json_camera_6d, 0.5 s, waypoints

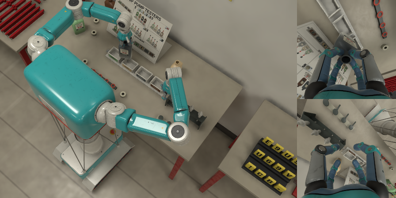R 110 -27 1692, -4 41 91, -75 -62 25, 50, tips 0 -32 123, 32 0 123, 0 32 123, -32 0 123. L -140 -334 1902, -5 42 91, -43 81 -40, 20, tips 0 15 123, 17 0 122, 0 -18 123, -17 0 122. Base. Camera 1796, 4 -42 -91
{"right": {"position": [0.110, -0.027, 1.692], "rotation": [-0.664, 0.669, -0.334, -0.747, -0.618, 0.247], "gripper": 0.050, "thumb": [0.000, -0.032, 0.123], "index": [0.032, 0.000, 0.123], "middle": [0.000, 0.032, 0.123], "ring": [-0.032, 0.000, 0.123]}, "left": {"position": [-0.140, -0.334, 1.902], "rotation": [0.903, 0.407, -0.137, -0.426, 0.812, -0.400], "gripper": 0.020, "thumb": [0.000, 0.015, 0.123], "index": [0.017, 0.000, 0.122], "middle": [0.000, -0.018, 0.123], "ring": [-0.017, 0.000, 0.122]}, "base": [0.000, 0.000, 0.000]}

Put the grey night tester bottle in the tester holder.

{"right": {"position": [0.110, -0.028, 1.693], "rotation": [-0.663, 0.668, -0.336, -0.747, -0.617, 0.247], "gripper": 0.050, "thumb": [0.000, -0.032, 0.124], "index": [0.031, 0.000, 0.123], "middle": [0.000, 0.031, 0.123], "ring": [-0.031, 0.000, 0.123]}, "left": {"position": [-0.140, -0.335, 1.903], "rotation": [0.903, 0.406, -0.137, -0.426, 0.812, -0.400], "gripper": 0.005, "thumb": [0.000, -0.001, 0.114], "index": [-0.005, -0.001, 0.109], "middle": [-0.001, 0.005, 0.110], "ring": [0.006, -0.002, 0.108]}, "base": [0.005, 0.012, -0.248]}
